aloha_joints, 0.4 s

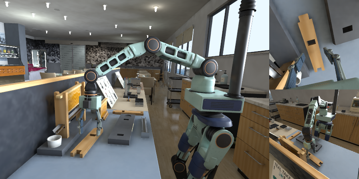R joints -12 68 9 56 -4 54 114, 662 209 62, 1 9 -100, -99 11 0, 80. Torso joints 430. Base. Camera 427 911 408, 2 -99 -17, -100 -3 4
[-0.213, 1.195, 0.155, 0.973, -0.075, 0.948, 1.989, 0.58, 0.430, 0.000, 0.000, 0.000]

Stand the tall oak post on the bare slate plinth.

[-0.209, 1.249, 0.156, 0.954, -0.067, 0.903, 1.975, 0.58, 0.430, 0.000, 0.000, 0.000]
